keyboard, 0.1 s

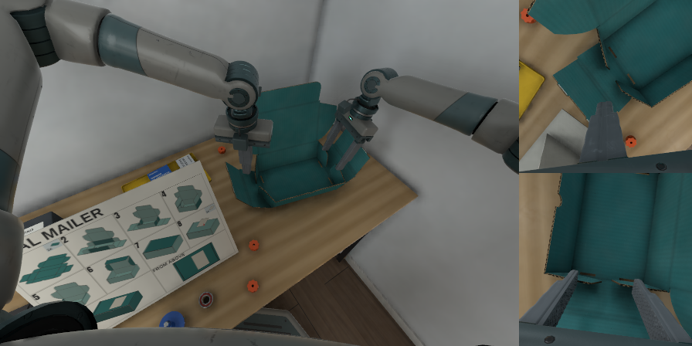R 244 590 509, -24 97 -12, -31 4 95, 81. L -36 517 403, 1 100 1, 98 0 -17, 0. Base. Head 5 53. Camera 1482, 0 80 60, 100 0 0

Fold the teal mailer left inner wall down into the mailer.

L> a15 f8 s2 q6 j1
